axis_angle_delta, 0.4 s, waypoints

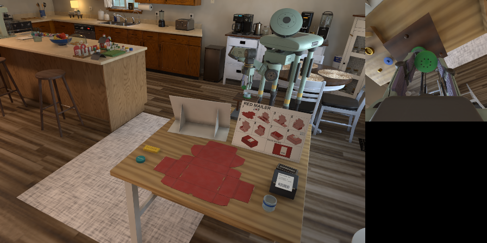R 622 20 260, 0 -1 -100, -14 -99 0, 52. Base. Camera 2201 1062 927, -59 -65 -48, -75 66 2

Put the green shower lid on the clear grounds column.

position: -0.6 2.5 -2.3; rotation: 0.84 0.52 0.14 0.6; gripper: 4.4
base: 0.0 0.0 0.0
